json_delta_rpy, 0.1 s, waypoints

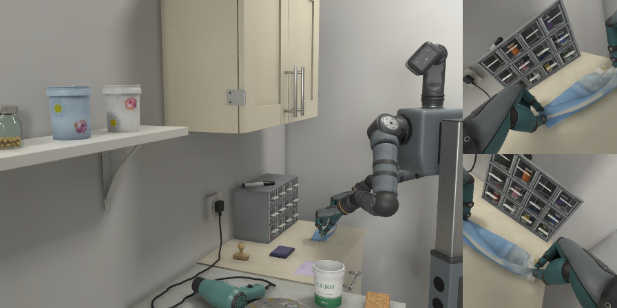R 439 147 44, 8 25 -97, 65 72 24, 0, tips 15 38 126, 16 53 126, 6 45 63, -10 43 56, -22 42 51. L 297 283 42, 24 9 -97, -70 -68 -24, 0, tips 15 -39 125, 17 -53 126, 6 -45 62, -10 -43 56, -22 -42 51. Camera -1285 1165 621, 94 -30 -15, -31 -95 -1

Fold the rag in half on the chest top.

{"right": {"position": {"x": -19.0, "y": -19.7, "z": -21.4}, "rotation": {"roll": 3.0, "pitch": -2.9, "yaw": 0.0}, "thumb": {"thumb_x": 1.0, "thumb_y": 13.0, "thumb_z": -4.0}, "index": {"index_x": 1.9, "index_y": -11.4, "index_z": -3.6}, "middle": {"middle_x": 0.0, "middle_y": -0.7, "middle_z": 0.9}, "ring": {"ring_x": -0.1, "ring_y": 0.3, "ring_z": -0.2}, "little": {"little_x": 0.8, "little_y": -1.2, "little_z": 0.1}}, "left": {"position": {"x": -18.3, "y": -20.0, "z": -21.6}, "rotation": {"roll": 2.7, "pitch": -2.6, "yaw": 0.0}, "thumb": {"thumb_x": 0.8, "thumb_y": -12.0, "thumb_z": -3.7}, "index": {"index_x": 1.4, "index_y": 11.4, "index_z": -4.3}, "middle": {"middle_x": 0.0, "middle_y": 0.0, "middle_z": 0.4}, "ring": {"ring_x": 0.3, "ring_y": 0.4, "ring_z": -0.1}, "little": {"little_x": 0.5, "little_y": 0.3, "little_z": 0.3}}}
